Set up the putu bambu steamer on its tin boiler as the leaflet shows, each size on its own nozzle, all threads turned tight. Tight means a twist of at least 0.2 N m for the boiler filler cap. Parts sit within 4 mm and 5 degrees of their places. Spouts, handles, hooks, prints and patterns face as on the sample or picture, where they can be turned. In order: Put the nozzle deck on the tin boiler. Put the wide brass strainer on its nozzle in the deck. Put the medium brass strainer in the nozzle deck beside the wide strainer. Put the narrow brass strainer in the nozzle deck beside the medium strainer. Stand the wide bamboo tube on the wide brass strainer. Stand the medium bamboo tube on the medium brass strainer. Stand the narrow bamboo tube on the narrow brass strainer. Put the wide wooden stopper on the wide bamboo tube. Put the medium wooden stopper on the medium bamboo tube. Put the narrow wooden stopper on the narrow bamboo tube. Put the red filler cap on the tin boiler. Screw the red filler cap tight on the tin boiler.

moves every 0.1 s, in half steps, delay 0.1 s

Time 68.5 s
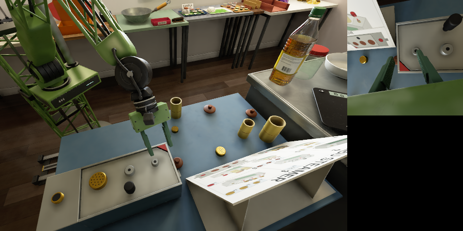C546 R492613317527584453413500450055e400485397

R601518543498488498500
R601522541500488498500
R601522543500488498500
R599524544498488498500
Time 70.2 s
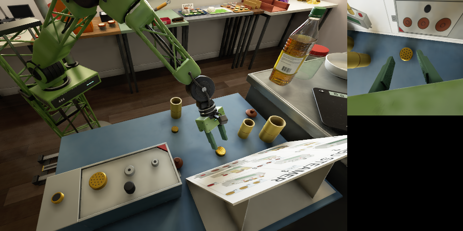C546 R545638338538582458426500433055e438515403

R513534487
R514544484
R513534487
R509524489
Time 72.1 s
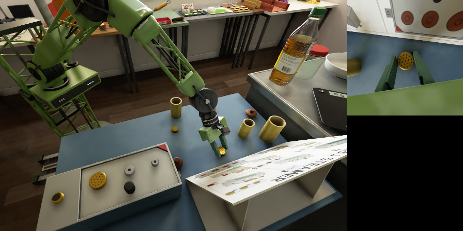C546 R549648334538582457426500433039e443524399

R500444500500502500500
R498420500500504500500
R496420498500506500500
R483428492500506500500
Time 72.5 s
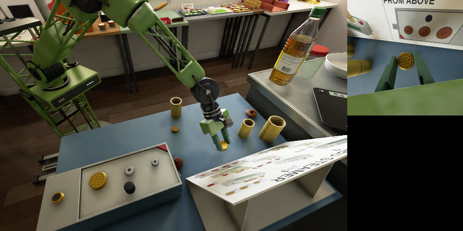C546 R549635334538582457424500434039e439518401

R464438486500508500500
R441452474500510500500
R420458466500510500500
R405464460500512502500
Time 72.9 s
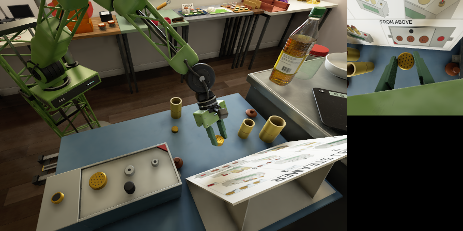C546 R539623330535582454420500439039e432509402

R399472461500514502500
R399482459500514500500
R399484459500514500500
R397486457500514502500
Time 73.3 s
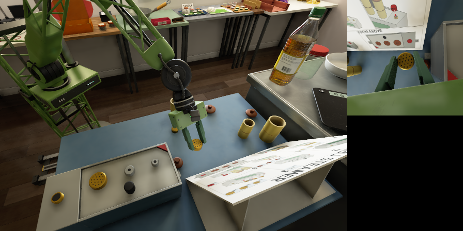C546 R517617321530582451415500448039e419497399

R397488459500514502500
R397490459500514500500
R397490459500514500500
R397490459500512502500
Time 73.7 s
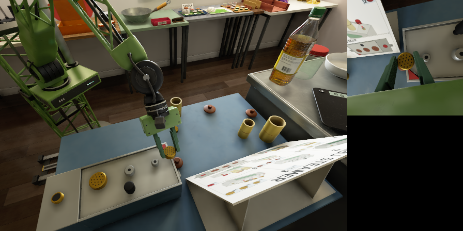C546 R494614312525582448410500457039e406489396

R399490459500512502500
R403492460500510500500
R414496465500508500500
R439508476500506502500
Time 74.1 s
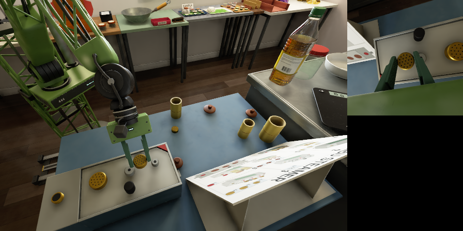C546 R472612303521582447407500464039e395483392

R466516488500504502500
R487514495
hold
R500500500
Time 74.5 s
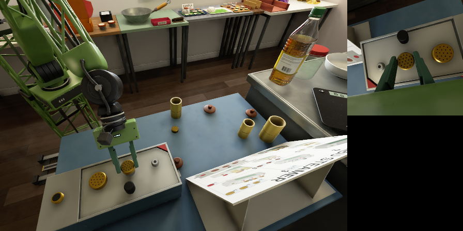C546 R465615300519582446406499466039e391482390

hold
R500502500
R500508500502500500500
R500516500
R500518498
R500516500
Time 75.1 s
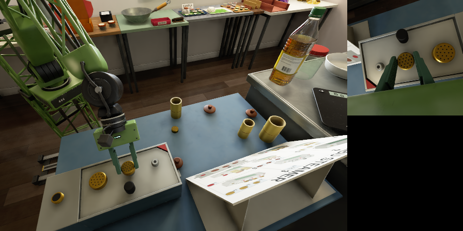C546 R465617300519583447406500466039e392483389

R500514500
R500514500
R500510500
R500508500
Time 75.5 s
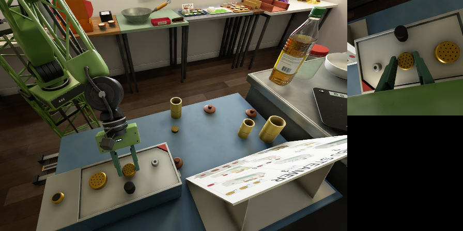C546 R465620300519583447406500466039e393485388

hold
hold
R500504500502500500514
hold
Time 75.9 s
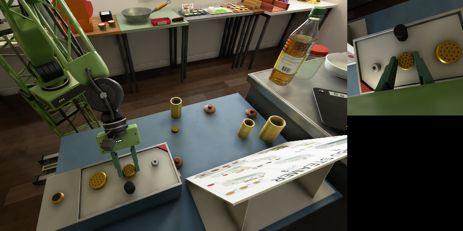C546 R465620300519582447406500466039e393485388

R500504500500500500500
R500500500
R498494502
R497478508
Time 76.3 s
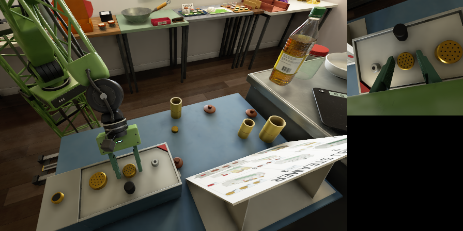C546 R465621300519583447406500466053e393485387

R496460517500498500500
R498458520502494502500
R504470522504492502500
R513488531504488504500
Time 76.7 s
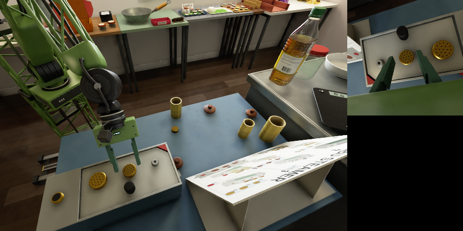C546 R465614303520583448407500464053e390481391

R519498544507482507500
R522506552509478507500
R524510552511478507496
R523512548511476507500
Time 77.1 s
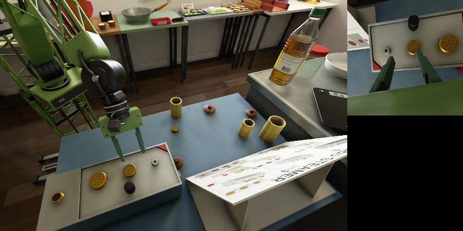C546 R468613312523586455412498453053e390479395

R523512546511476505494
R521512546510476503500
R521512544508476501500
R521512542508476501500
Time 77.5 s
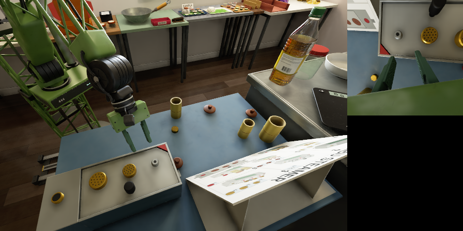C546 R473615322526590466422499438047e391479397

R521512542508476499500
R520512540508476497500
R518510540506476497497
R520510540506476497497
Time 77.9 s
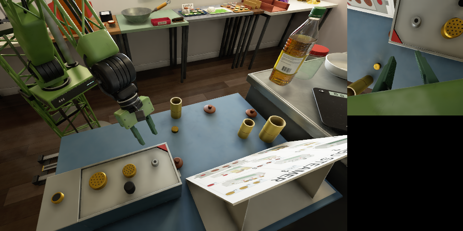C546 R478618332532592476434503425047e392479398

R520512540504476496500
R520512538503478494500
R520510540503478494500
R520510540501478494500
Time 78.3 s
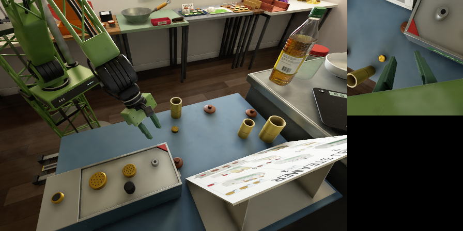C546 R482621340538591485448507415044e394480399

R520512540499478492500
R520512540497478492500
R520512538497478492500
R522512540497478492500
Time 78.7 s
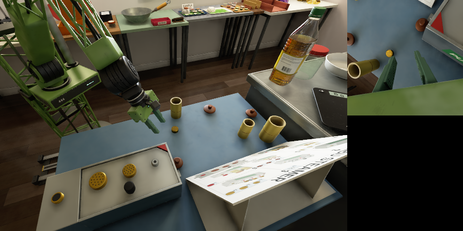C546 R487623349545589491464509407044e396480400

R522514540495480492500
R523516542493480495500
R523518542493480495500
R522520540493482495500
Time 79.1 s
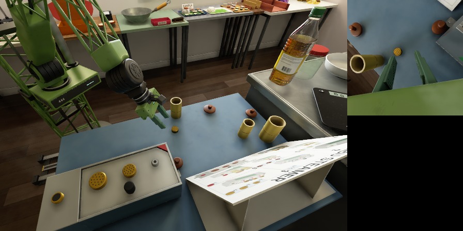C546 R492626358550586495479507403044e399482402

R520522534493484495500
R515526523494488497500
R511530511496492498500
R512534503496492498500
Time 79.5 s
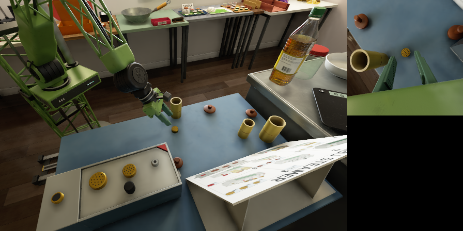C546 R496631365554584497491502400044e404484403

R512534501496494500500
R508522499
hold
hold
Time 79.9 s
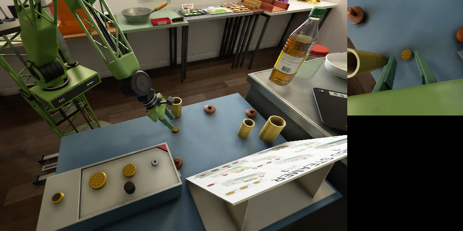C546 R498638366554584497495500400044e409488401

hold
R508518501
R518536500
R522542500
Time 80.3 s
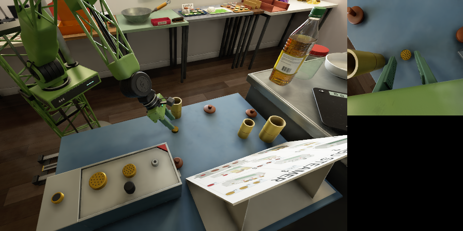C546 R498638366554584497495500400044e410490401

R516536500500500498500
R512526499
R508518499
hold
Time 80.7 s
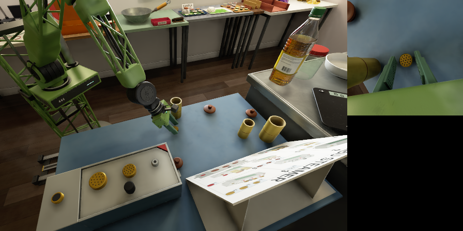C546 R503647365554584497495500400044e416495399

hold
hold
R500500500500500500460
R502502500500500500460
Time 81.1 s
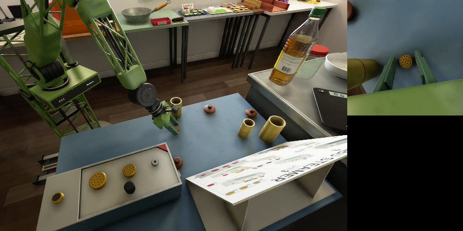C546 R503648366554584497495500400044e417496398

R502502500500500500460
R500500500500500500464
hold
hold
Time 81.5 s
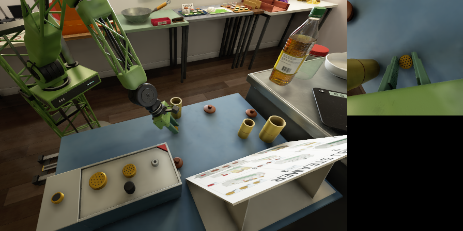C546 R503648366554584497495500400032e417496398

hold
hold
R500474500
R500448500500502500500
R498428500500506500500
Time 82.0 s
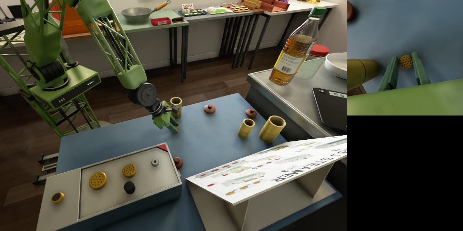C546 R503646365554584497495500400031e416495399

R500424496500508500500
R497430490500508500500
R496442482500508500500
R492452463500510500500
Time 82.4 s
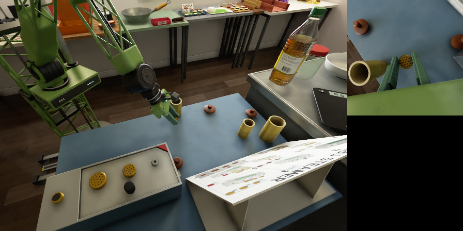C546 R503630365554584494489500401031e407486404

R484454443500512500500
R477458422500516500500
R474464406500518500500
R471470397500518500500
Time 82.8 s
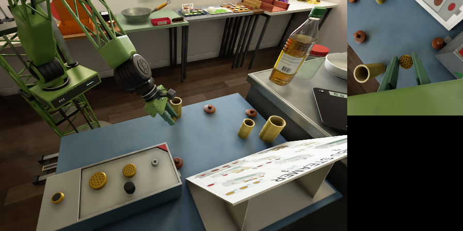C546 R499620353553584489480500402031e400482403

R468478393500518500500
R471482395500520500500
R471486395500518500500
R471486399498516500500
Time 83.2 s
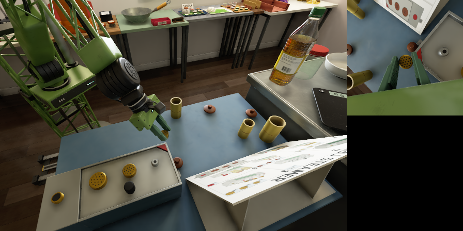C546 R493615330551584482467501406031e394483394

R474490410498512500500
R481504440500508500500
R490518465500506500500
R496514484
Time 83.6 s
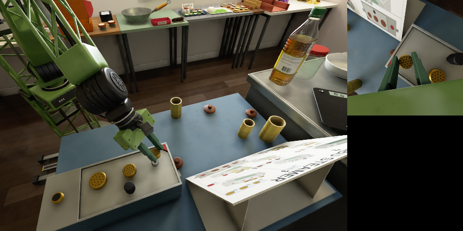C546 R487613311549584478458501409031e392485385

hold
hold
hold
hold
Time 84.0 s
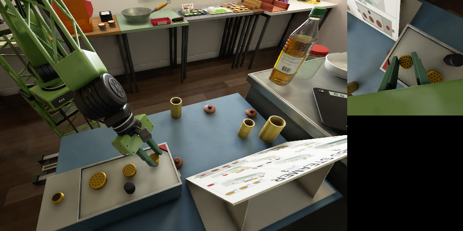C546 R487615309549584477457500410031e392486384

hold
R500500502
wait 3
R500508500
R500518500
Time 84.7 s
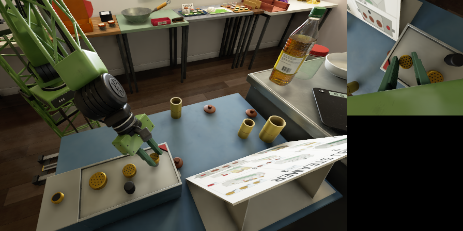C546 R487615309549584477457500410031e392486384

R500520500
R500516500
R500514500
R500514500
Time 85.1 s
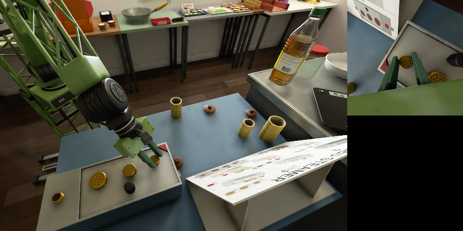C546 R487619309549584477457500410031e393488383

R500510500
R500506500
R500504500
hold
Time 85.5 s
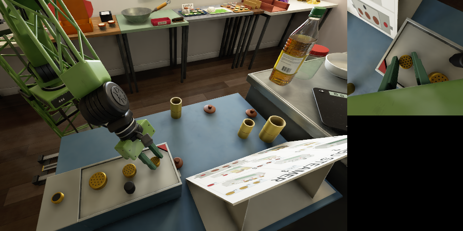C546 R487621309549584477457500410031e394489382

hold
R502502500500500500514
hold
hold
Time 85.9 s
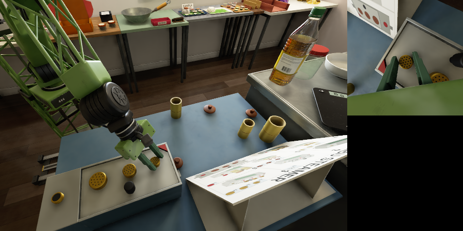C546 R487621309549584477457500410041e394489382

hold
R498496500
R492476503
R489456507
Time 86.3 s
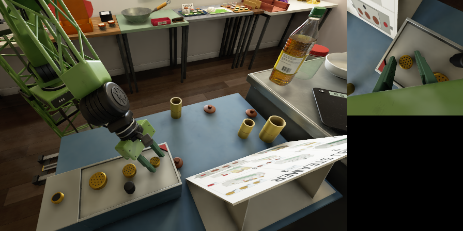C546 R487620309549584477457500410045e394489382

R504452516
R530466521500500500508
R564480529
R587486539500500498511
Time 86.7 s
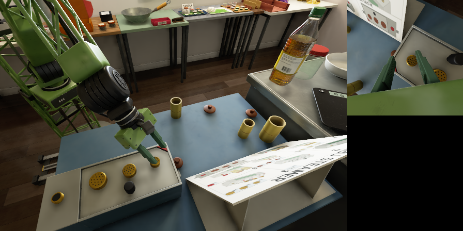C546 R490611313549584477457500410053e392485387

R599492544
R601494543500500500508
R601496543500500500500
R601498543500500498509
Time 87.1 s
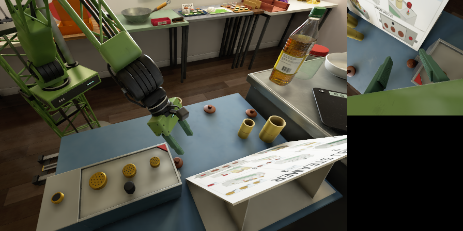C546 R512610322549584477457500410068e403489392

R599496544
R599500544
R601500543498500498500
R601500543
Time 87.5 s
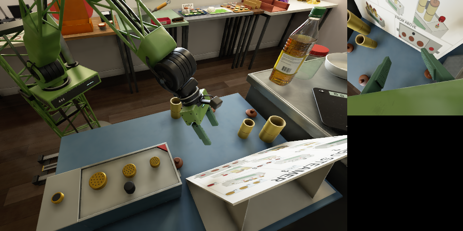C546 R534609332550584477457500410076e416496397

R601498543
R599500542500500498500
R599500544
R601500543
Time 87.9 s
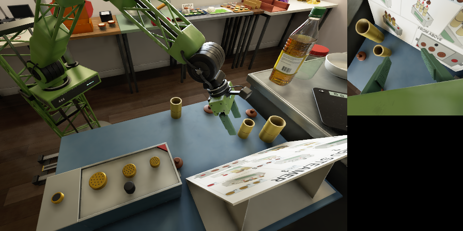C546 R556609341550583476457500410076e429506402

R601502541500500496500
R601502541
R599502542
R599502542
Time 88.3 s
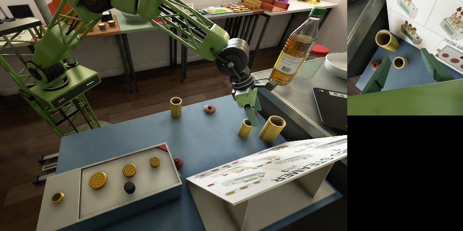C546 R579609350551583476457501410076e443519406

R588504537
R575508528498500498500
R552518513
R530530501
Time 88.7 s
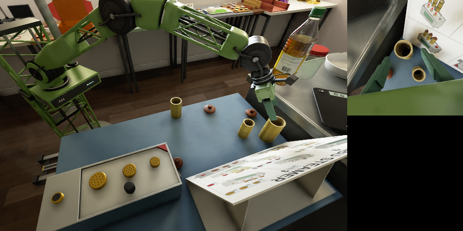C546 R597611357551582475457500410076e456537410

R514522497
hold
hold
hold
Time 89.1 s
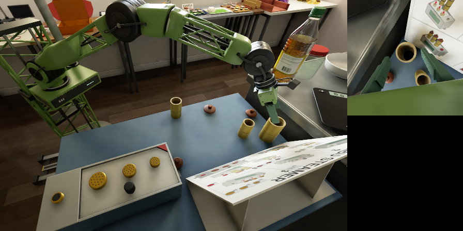C546 R600614357552582475457500410076e459543410

hold
hold
R508518495
R517538492
R521550490
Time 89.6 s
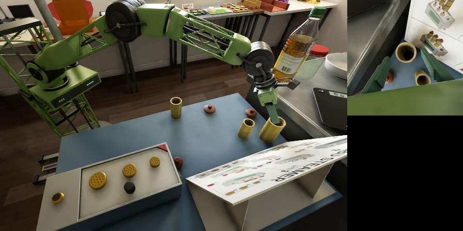C546 R600616357552582475457500410076e460545410

R519542490
R517536492
R515532492
R512522495
